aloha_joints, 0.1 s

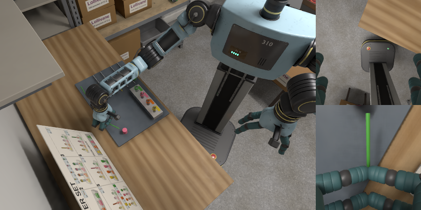R joints 27 32 -1 68 -151 96 167, 511 -449 32, 4 1 -100, 100 3 4, 0, tips 19 -5 109, 19 6 109, -19 6 109, -19 -6 108. L joints 102 38 -76 102 -75 109 -22, 434 126 370, 0 0 -100, 0 -100 0, 112, tips 19 66 131, 19 -66 131, -19 -66 131, -19 66 131. Torso joints 783. Base. Camera 830 -38 965, -48 -22 -85, -48 88 4
[1.783, 0.655, -1.323, 1.776, -1.317, 1.899, -0.386, 1.00, 0.019, 0.066, 0.131, 0.019, -0.066, 0.131, -0.019, -0.066, 0.131, -0.019, 0.066, 0.131, 0.479, 0.552, -0.013, 1.187, -2.632, 1.671, 2.919, 0.00, 0.019, -0.005, 0.109, 0.019, 0.006, 0.109, -0.019, 0.006, 0.109, -0.019, -0.006, 0.108, 0.783, 0.000, 0.000, 0.000]

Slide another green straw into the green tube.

[1.783, 0.655, -1.323, 1.778, -1.318, 1.898, -0.384, 1.00, 0.019, 0.066, 0.131, 0.019, -0.066, 0.131, -0.019, -0.066, 0.131, -0.019, 0.066, 0.131, 0.222, 0.621, 0.182, 1.524, -2.444, 1.604, 2.654, 0.00, 0.019, -0.003, 0.107, 0.019, 0.000, 0.105, -0.019, 0.000, 0.105, -0.019, 0.000, 0.104, 0.783, 0.000, 0.000, 0.000]
